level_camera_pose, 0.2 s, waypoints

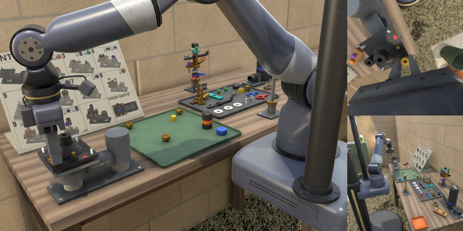R -256 322 607, 0 100 1, 46 1 -89, 23. Base. Camera 443, -2 37 93, 100 4 0
R436581402500600501546501411023 B500500500

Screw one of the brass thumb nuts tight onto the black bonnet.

R436581402499600501546501411030
